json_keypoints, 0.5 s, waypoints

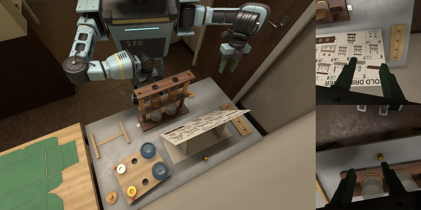R 303 4 899, 0 -1 -100, -38 92 -1, 46. L 403 385 1101, 18 0 -98, 1 100 0, 42. Base. Camera 866 4 1604, -51 6 -86, 11 99 0
{"right": {"points": [303.2, 5.4, 1019.1, 315.8, -26.3, 899.4, 290.4, 34.8, 898.9]}, "left": {"points": [380.6, 384.6, 1219.3, 402.9, 415.5, 1101.3, 402.3, 353.6, 1101.3]}, "base": [0.0, 0.0, 0.000]}

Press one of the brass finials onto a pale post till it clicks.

{"right": {"points": [325.5, 48.0, 902.4, 348.7, 24.2, 782.4, 302.4, 71.5, 782.3]}, "left": {"points": [380.6, 384.4, 1218.2, 402.6, 415.3, 1100.3, 402.1, 353.4, 1100.2]}, "base": [0.0, 0.1, 0.000]}
